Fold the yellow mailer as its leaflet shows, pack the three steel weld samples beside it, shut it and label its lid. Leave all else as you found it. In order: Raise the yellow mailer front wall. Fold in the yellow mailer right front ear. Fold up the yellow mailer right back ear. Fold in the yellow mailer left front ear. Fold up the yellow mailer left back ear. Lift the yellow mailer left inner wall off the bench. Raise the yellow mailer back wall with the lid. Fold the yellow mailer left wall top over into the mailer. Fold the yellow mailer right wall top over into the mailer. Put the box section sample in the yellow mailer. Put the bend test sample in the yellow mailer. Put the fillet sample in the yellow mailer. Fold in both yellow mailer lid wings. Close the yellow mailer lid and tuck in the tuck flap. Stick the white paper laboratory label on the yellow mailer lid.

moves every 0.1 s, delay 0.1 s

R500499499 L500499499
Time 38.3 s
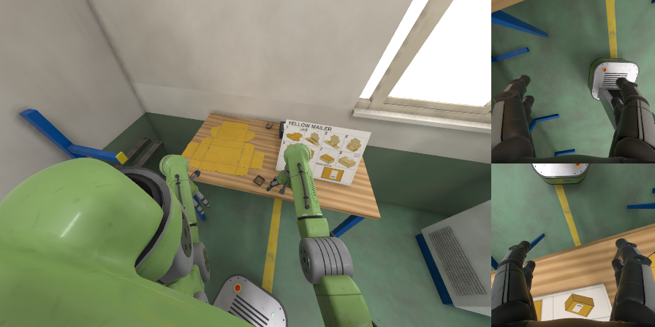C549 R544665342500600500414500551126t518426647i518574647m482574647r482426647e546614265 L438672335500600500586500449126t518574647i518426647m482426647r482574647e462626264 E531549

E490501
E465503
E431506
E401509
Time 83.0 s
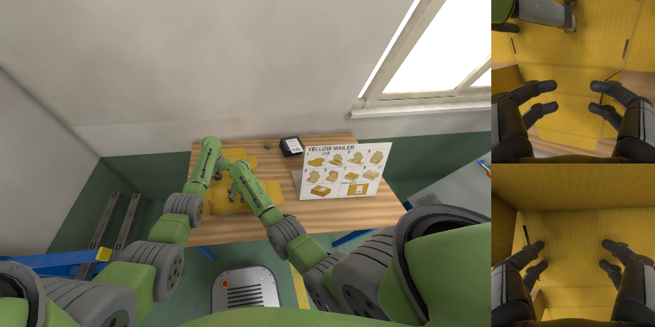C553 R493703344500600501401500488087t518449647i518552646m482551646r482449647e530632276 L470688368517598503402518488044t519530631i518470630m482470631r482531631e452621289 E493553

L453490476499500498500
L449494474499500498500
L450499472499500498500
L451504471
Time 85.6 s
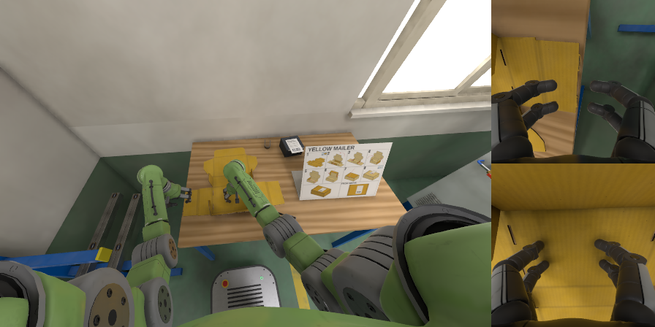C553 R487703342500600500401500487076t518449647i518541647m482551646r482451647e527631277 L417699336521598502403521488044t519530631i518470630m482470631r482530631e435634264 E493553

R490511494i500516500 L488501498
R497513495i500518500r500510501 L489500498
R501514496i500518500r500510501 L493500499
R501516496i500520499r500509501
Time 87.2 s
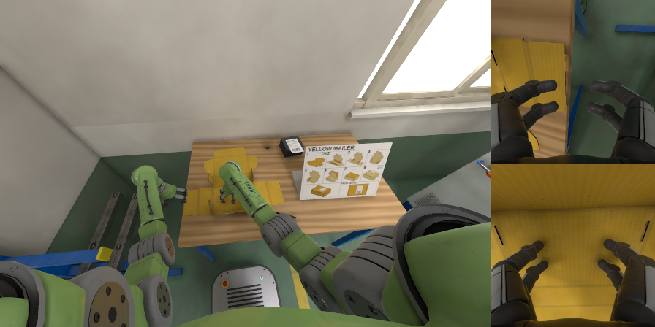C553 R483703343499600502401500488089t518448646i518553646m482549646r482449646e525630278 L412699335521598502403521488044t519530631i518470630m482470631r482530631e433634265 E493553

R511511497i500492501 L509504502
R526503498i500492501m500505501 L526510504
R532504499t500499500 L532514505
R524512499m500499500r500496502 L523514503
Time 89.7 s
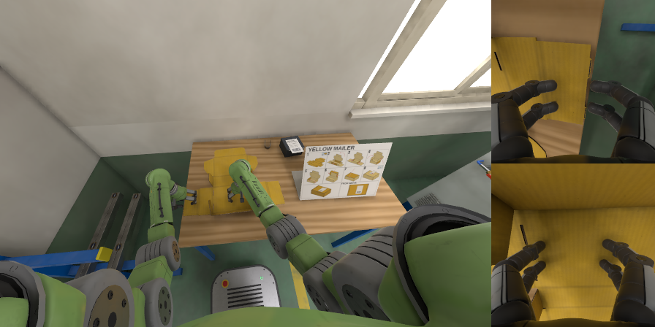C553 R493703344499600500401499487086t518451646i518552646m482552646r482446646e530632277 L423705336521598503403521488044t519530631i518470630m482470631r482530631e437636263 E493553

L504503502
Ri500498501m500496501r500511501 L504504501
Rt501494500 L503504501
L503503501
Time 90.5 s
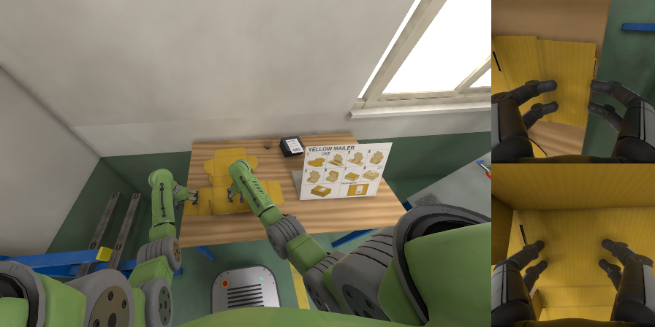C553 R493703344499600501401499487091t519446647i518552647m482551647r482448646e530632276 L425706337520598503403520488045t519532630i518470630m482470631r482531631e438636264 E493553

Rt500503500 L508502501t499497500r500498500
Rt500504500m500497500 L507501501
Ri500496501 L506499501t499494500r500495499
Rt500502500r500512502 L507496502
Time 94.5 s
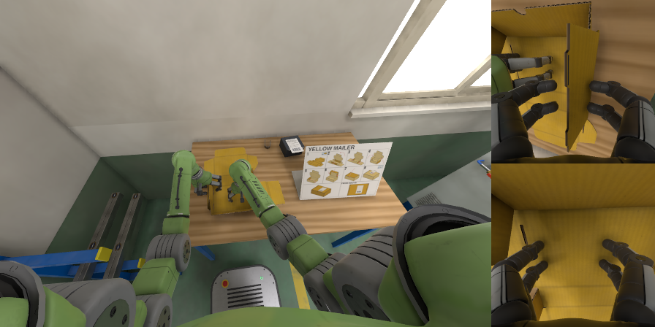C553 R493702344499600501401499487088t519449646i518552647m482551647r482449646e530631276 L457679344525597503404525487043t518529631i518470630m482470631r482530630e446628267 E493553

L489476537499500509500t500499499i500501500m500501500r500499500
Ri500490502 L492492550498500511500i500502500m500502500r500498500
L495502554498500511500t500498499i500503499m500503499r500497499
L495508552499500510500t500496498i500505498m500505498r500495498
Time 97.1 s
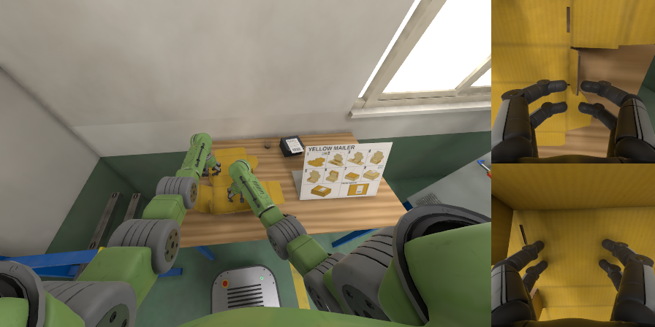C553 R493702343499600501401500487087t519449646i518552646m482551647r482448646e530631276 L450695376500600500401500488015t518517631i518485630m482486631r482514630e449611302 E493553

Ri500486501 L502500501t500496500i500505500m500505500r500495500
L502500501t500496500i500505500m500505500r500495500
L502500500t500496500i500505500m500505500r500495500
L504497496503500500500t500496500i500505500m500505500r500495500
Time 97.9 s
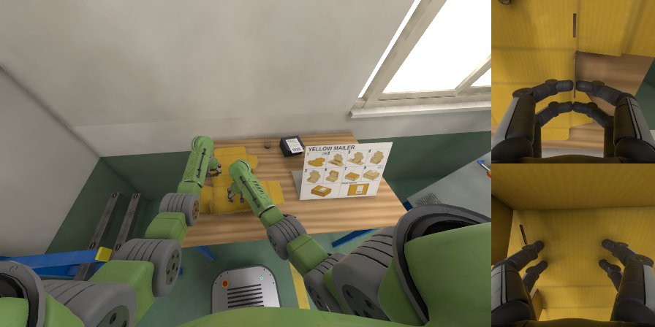C553 R493702343499600501401500487087t519449646i518552646m482551647r482448646e530631276 L453691372499599511401500488000t518509631i518494631m482494631r482506631e451623289 E493553

L507496486508500501500t500487489i500522482m500522482r500479483
L506497485508500501500t500486489i500522482m500522482r500478483
L506498483508500501500t500485489i500523483m500523483r500477484
L505500482508500501500i500523482
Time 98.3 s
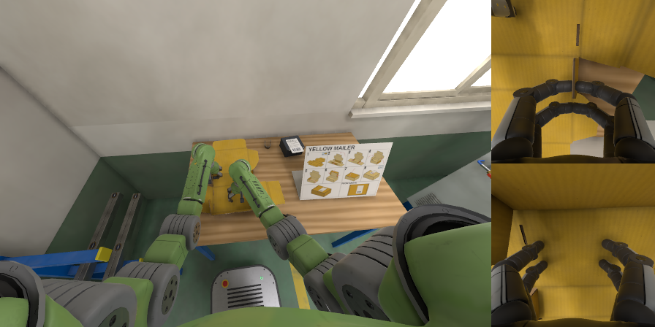C553 R493702343500600501401500488087t519449646i518551646m482551647r482448646e530631276 L455690367497597524401500488000t518509630i518495630m482495629r482505629e452631276 E493553

L505502481508500501500
L504504480507500501500i500523481m500523482r500478483
L504506480507500501500
Rr500520501 L504507481508501501500
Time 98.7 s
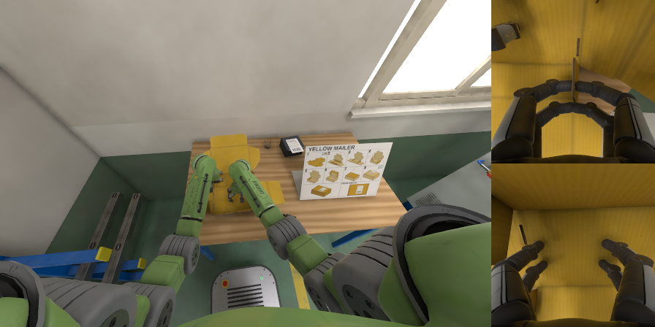C553 R493702343499600501401500487087t519449646i518551646m482551647r482448646e530631276 L456689360495593535401499487000t518509630i518494631m482495630r482505630e451637262 E493553

Rm500500501 L504508482508501501500
L504510481507501500500
L504513480506500500500i500523479
Ri500485501 L504515480506500501500t500483487i500525478m500524483r500476484
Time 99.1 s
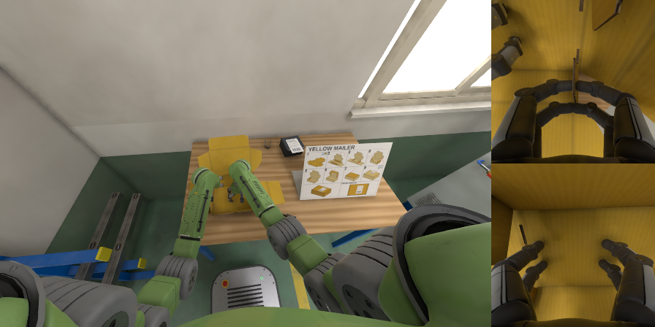C553 R493702344499600501401499488086t519449646i518551647m482551647r482448646e530631276 L457690355494587548401500487000t518509631i518495632m482495629r482506628e451641249 E493553

R503515495m500500499 L504518480505501501500
R503512495 L503521482503501500500
R503508495t500503501i500489501m500498500r500513501 L503522484
R502504496t500509499i500490498m500493500r500510499 L502520488497501500500
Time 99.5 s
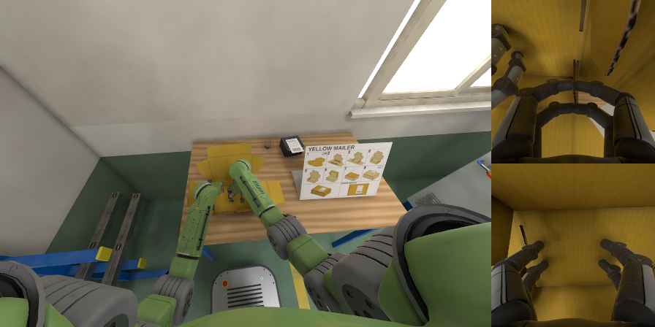C553 R493702344499600501401500488084t519449646i518548647m482550646r482451647e530631276 L457692350493582556401500487000t518508632i518495633m482495628r482506628e450643241 E493553

R502499497t500512494i500490490m500488492r500510491
R501493499t500509493i500488484m500488490r500512485
R500486501t500507492i500491487m500488486r500510486 L501515497
R502481501t500508489i500491492m500489490r500509491
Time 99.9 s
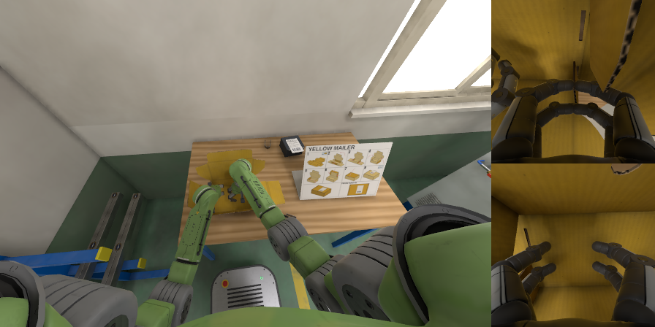C553 R494699342499600500401499488054t519462640i518532633m482536637r482468634e531630275 L457693348492582557401500487000t518508632i518495633m482495628r482506627e449643237 E493553

R504478501t500510491i500497498m500490494r500503497e502498499 Le501499504
R506475502i500497499m500497498r500503499
R508475503t500505498i500497500m500496499r500503500
R509479503t500504500
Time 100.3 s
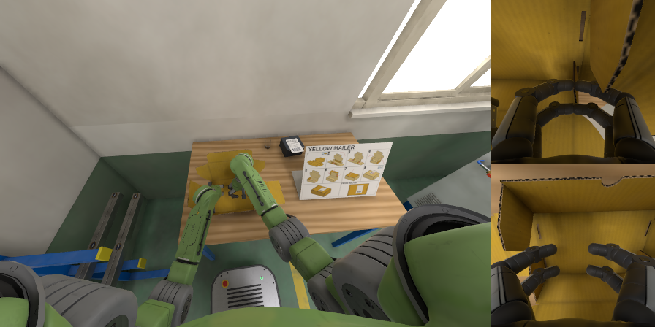C553 R496689342499600500401499487040t519472631i518527631m482527631r482472631e532629274 L458693348492582557401500487000t518508632i518495633m482496627r482506627e449643237 E493553

R511485504t500498503i500492497m500491497r500508497
R514491504t500502500i500499500m500499500r500501500
R517495504
R520497505
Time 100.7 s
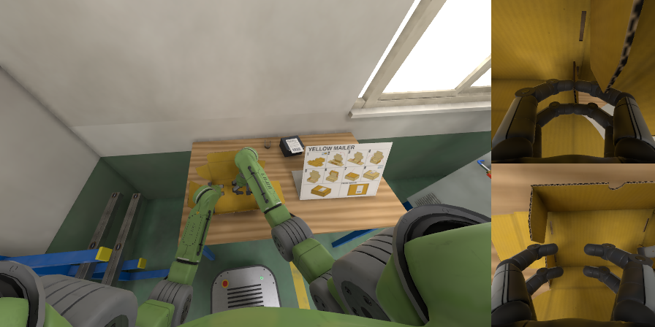C553 R502684344499600500401499488034t519474631i518524630m482524630r482476630e534628274 L458693348492582557401500487000t518508632i518495633m482496627r482506627e449643237 E493553

R524499506
R527499507
R527499507
R518500505
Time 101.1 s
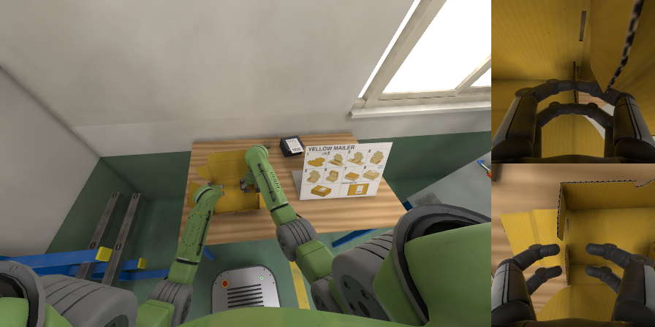C553 R512683346499600500401499488034t519475631i518525631m482525630r482475631e537628274 L457693348492582557401500487000t518508632i518495633m482496627r482506627e449643237 E493553

hold
hold
hold
hold
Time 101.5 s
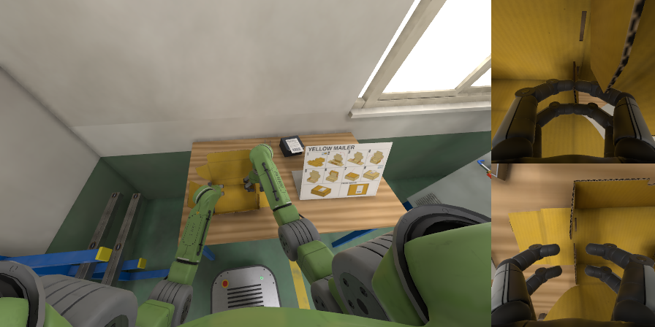C553 R514683346499600500401499488034t519475631i518525631m482525630r482475631e537628274 L457693348492582557401500487000t518508632i518495633m482496627r482506627e449643237 E493553

hold
hold
R499519499i500499500m500499500r500501500
R499536498500500499500t500503498i500494498m500495498r500506498
R499541499t500501500i500498500m500498500r500502500
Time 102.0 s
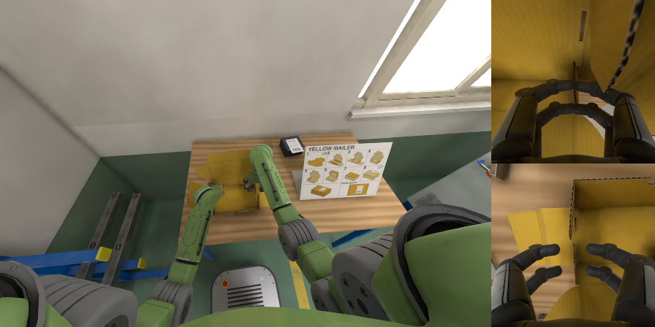C553 R514688346500600499401499488034t519475631i518525631m482525630r482475631e537630274 L457693348492582557401500487000t518508632i518495633m482496627r482507627e449643237 E493553

R498533501t500504500i500496500m500496500r500504500
R499520500t500503500i500495499m500495499r500505499
R500508500t500509496i500486493m500486494r500514493
Rt500501501i500500501m500500501r500500501
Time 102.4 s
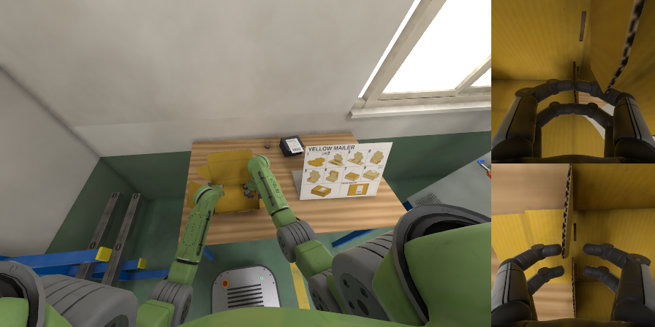C553 R513699346500600499401500487024t519479630i518519630m482519629r482481630e537633273 L457693348492582557401500487000t518508632i518495633m482496627r482507627e449643237 E493553

Rt500502500i500496500m500496500r500504500
Rt500498503i500502504m500502504r500498504
Rt500503501i500497502m500497502r500503502
Rt500505500i500497501m500497501r500503501
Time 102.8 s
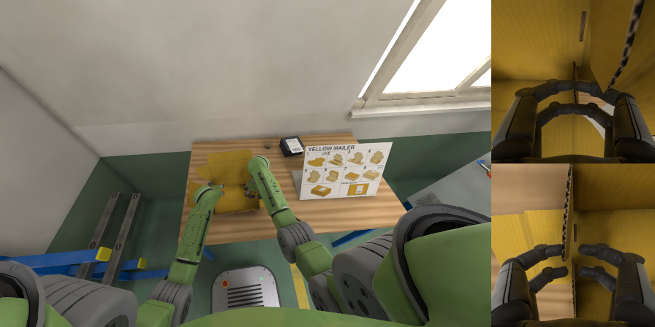C553 R513699346500600500401500488017t519482630i518515630m482515630r482485630e537633273 L457693348492582557401500487000t518508632i518495633m482496627r482507627e449643237 E493553

Rt500506500i500495500m500495500r500505500
Rt500505500i500495500m500495500r500505500
Rt500504500i500495500m500495500r500505500
Rt500504500i500495500m500495500r500505500
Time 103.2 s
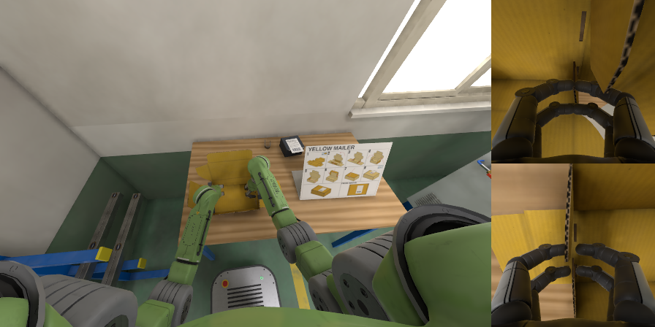C553 R513699346500600500401500488007t519488631i518511630m482511630r482489630e537633273 L457693348492582557401500487000t518508632i518495633m482496627r482507627e449643237 E493553

Rt500504500i500495500m500495500r500505500
Rt500501500m500500499r500500499
Rt500505496i500491494m500491494r500510494
R500501501t500511491i500483486m500482486r500518486
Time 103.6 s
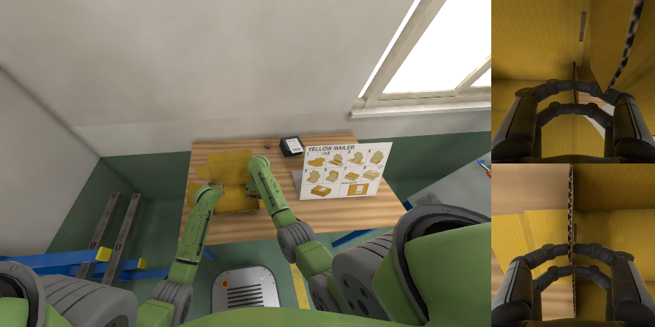C553 R513699346500600500401500488000t519490631i518506631m482508631r482492631e537633273 L457693348492582557401500487000t518508632i518495633m482496627r482506627e449643237 E493553

Rt500515488i500478481m500477482r500523482
Ri500479483
Rt500514490
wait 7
R500501501
R500503502 L500512498
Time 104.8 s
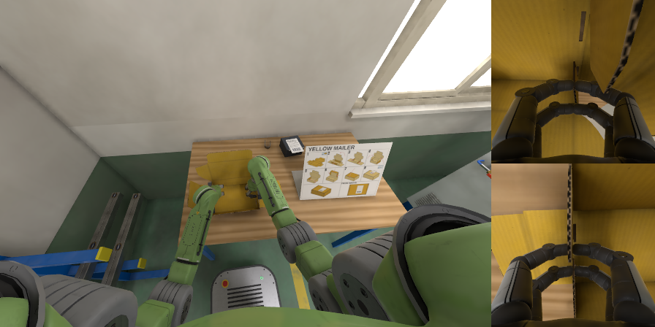C553 R513699346500600500401500488000t519492630i518506630m482507630r482493630e537633273 L458693348492582557401500487000t518508632i518495633m482495627r482506627e449643237 E493553

R500506503 L500510498
R500510504 L501508499
R500514505500500500500 L501506499
R500518506 L501503500
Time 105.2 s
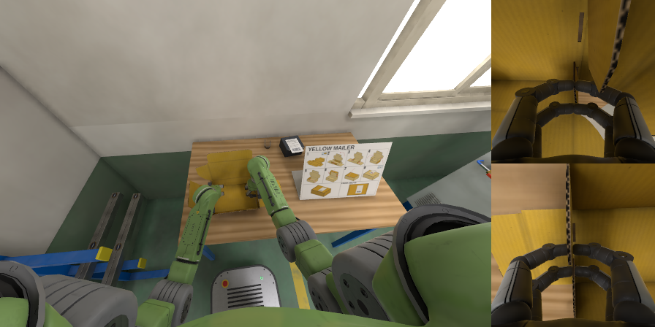C553 R513700348500600501401500487000t519492629i518506630m482508629r482493629e537633275 L458693348493582556401500487000t518508632i518495633m482496628r482506628e449643238 E493553

R500521504 L501502501
R500521503 L501501502
R500521502
R501519501m500478486r500523485
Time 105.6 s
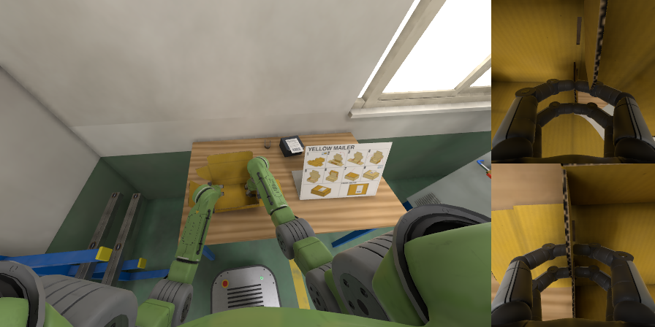C553 R513704349500600501401500487000t519492629i518506630m482508627r482492627e537633276 L457693348493583555401500488000t518508632i518495633m482495629r482506628e449643238 E493553

R501518501
hold
Ri500478482r500522487
hold
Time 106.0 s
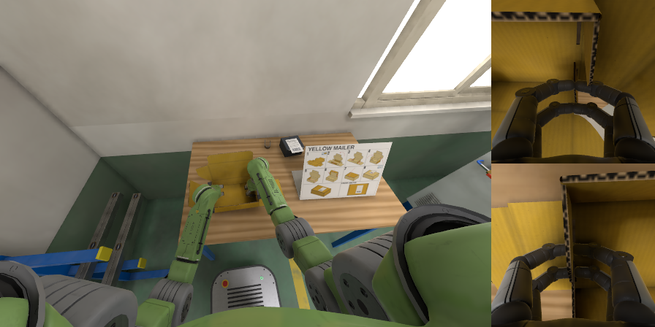C553 R513705350500600502401500487000t519492629i518506630m482508627r482492627e537634277 L457693348493583555401500488000t518508632i518495633m482495629r482506628e449643238 E493553

R500513499
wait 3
Lt500491493i500514490m500513493r500487493
Lt500501500i500501500m500501500r500499500
Li500499500m500499500r500501500
Lt500502500i500498500r500501500
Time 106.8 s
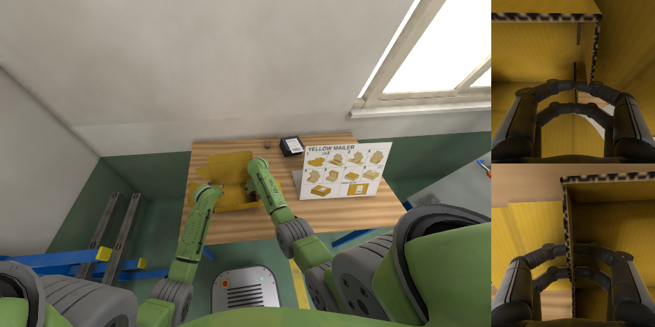C553 R513705350500600502401500487000t519492629i518506630m482508627r482492627e536634277 L458693348493583555401500488000t518510633i518494634m482494630r482507629e449643239 E493553

Lt500501499i500498499m500499499r500502500
Lt500502499i500497499m500498499r500502500
Lt500507498i500489498m500492500r500508501
Lt500512500i500485498m500486501r500514501
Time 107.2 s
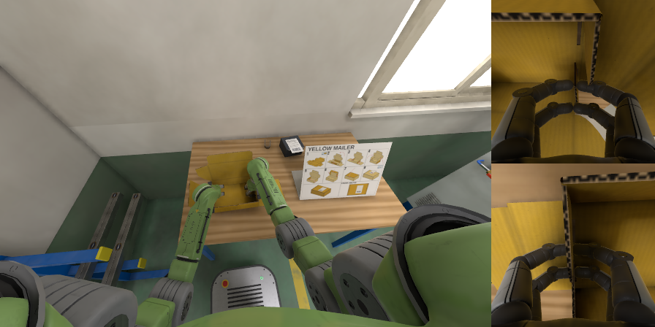C553 R512705350500600502401500487000t519492629i518506630m482508627r482492627e536634277 L457693348493584554401500488005t518512632i518492633m482492629r482509629e449643239 E493553

Lt500514499i500483498m500482501r500519501
Lt500513499i500485499m500483501r500523501
Lt500508499r500512501
Lr500504501
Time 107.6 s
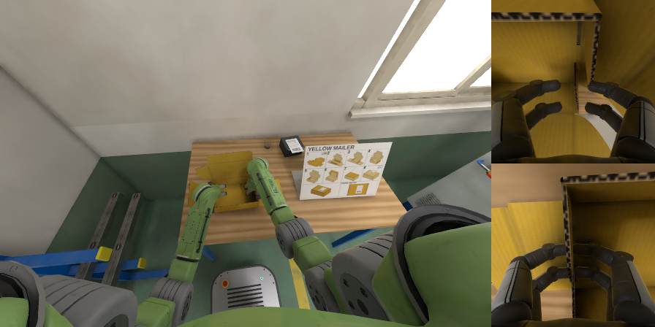C553 R512705350500600502401500487000t519492629i518506630m482508627r482492627e536634277 L457693348493584554401500488042t518529631i518472631m482472630r482532630e449643239 E493553

Lt500501500
R501511499499500500500 Lr500498500
R501509499501500500500
R500508499501501500500
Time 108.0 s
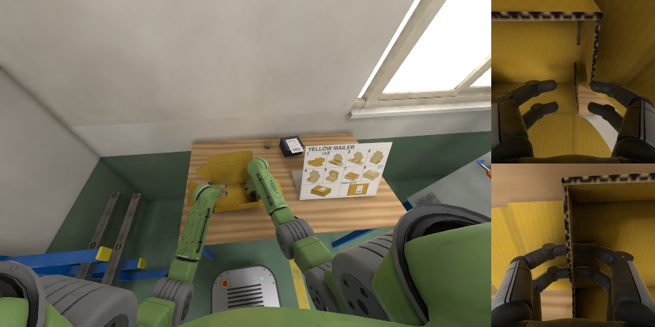C553 R513705350499600504401500486000t519492629i518506630m482508627r482492627e537634275 L458693348493584554401500488045t518531631i518470631m482470630r482530631e449643239 E493553

R500506499501501500500 L501490495
R500505499502501500500 L503472483
R500503499502501500500 L502463479497500497500
R500502498502500501500 L498464485491501492500
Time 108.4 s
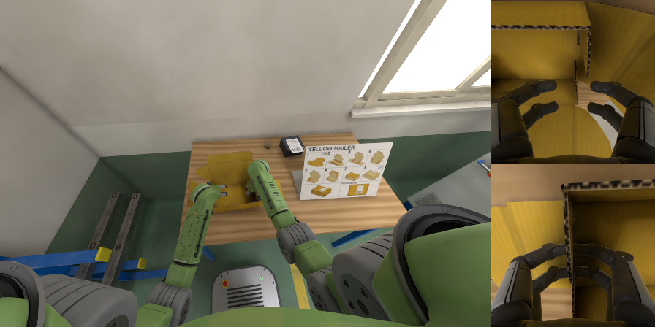C553 R513705349499600507401500487000t519492629i518506630m482508628r482493629e537635272 L458684342495585553401501488045t518530631i518470631m482470630r482530631e449641234 E493553

R500502498502500501500r500522484 L495469493487502488500
Rm500477484 L492473496485502487500
L488480497485503488500
L484486497485503488500
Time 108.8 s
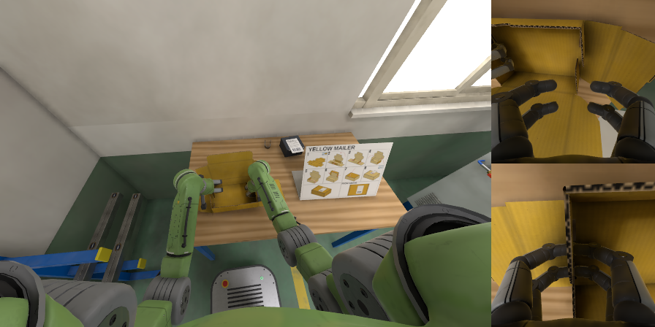C553 R513705349499600508401500487000t519492629i518506630m482507629r482493629e538635271 L456673339511593536402516490045t518530631i518470631m482470630r482530631e448637242 E493553

L473491497485502488500
L458495498486502490500
L447498497487502491500
L442500496489502492500
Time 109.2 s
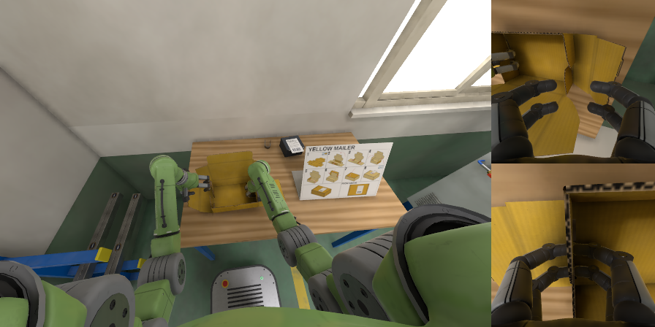C553 R513705349499600509401500487000t519492629i518506630m482507629r482493629e538635270 L440671337527595517405529488045t518530631i518470631m482470630r482530631e443630255 E493553

Rt499513491i500479483m500477483r500523482 L443506494492501493500
L447516493496500495500
L461517493499500497500
L481509496
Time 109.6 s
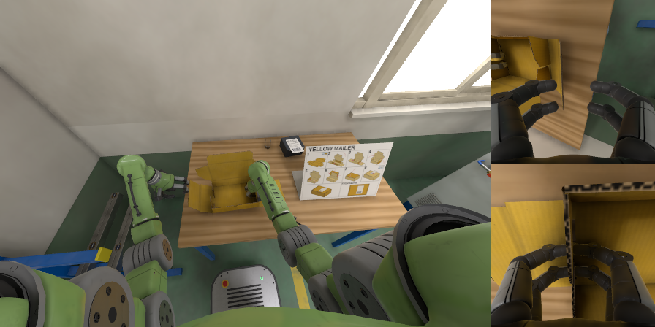C553 R513705349499600509401500487000t518492629i518506630m482507629r482492629e538635270 L419675335536593509408537487045t518530631i518470631m482470630r482530631e433627261 E493553

L496502498
hold
hold
hold
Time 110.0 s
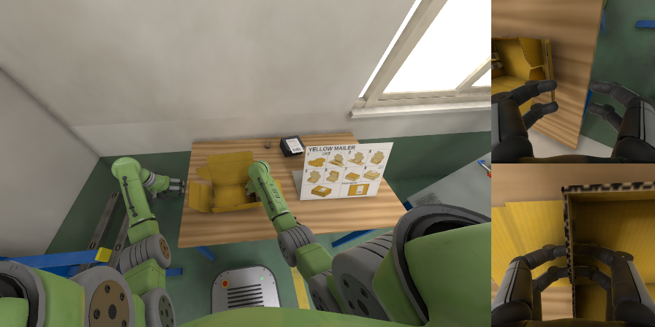C553 R513705349498600509401500487000t518492629i518506630m482507629r482493629e538635270 L418676334535593510408536487045t518530631i518470631m482470630r482530631e433628261 E493553

hold
Ri500479485m500477482
hold
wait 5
R501502498502500500500e501496496 L492521499500500501500e498503500
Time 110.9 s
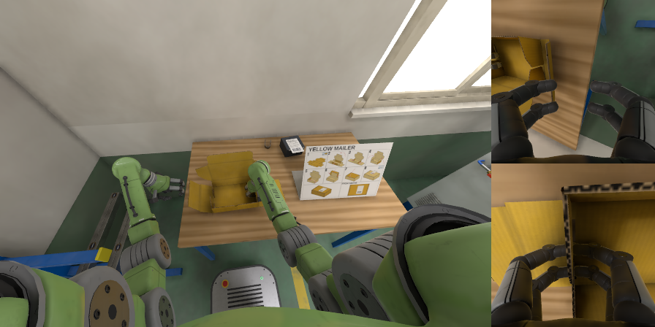C553 R513705349499600509401500487000t518492629i518506630m482507629r482493629e538635270 L418676335535593510408536487045t518530631i518470631m482470630r482530631e433628261 E493553

R501502498504500500500t500513492m500477481r500524481e502498492 L486542498e498502501
R501502499505500500500 L492553498500500502500
R500502499506500501500 L503551500501499504500
R500502499506500501500 L518539502
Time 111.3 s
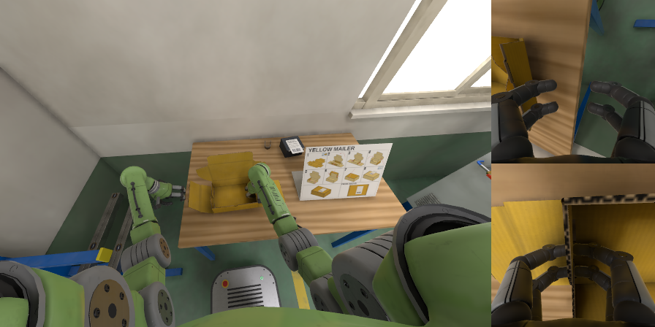C553 R513706349498599515401500487000t518492630i518506630m482507629r482493629e539636267 L415697335533594509407534487045t518530631i518470631m482470630r482530631e433632262 E493553

R501502499506500501500 L529525503
R501502498506500501500e502502493 L532511503e513512494
R500501498505500501500e502499494 L529502503e511510495
R500501498504500501500 L524491503501500499500
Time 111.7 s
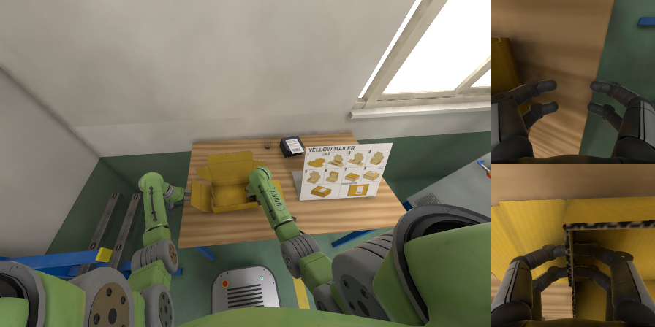C553 R513706349497598521401500487000t518492630i518506630m482507629r482493629e540636263 L427703336531595510406532487045t518530631i518470631m482470630r482530631e437636259 E493553

Ri499480486m499476480r499524480 L523485503501500497500
L528487503500500496500
L533490504500500496500
L531485504
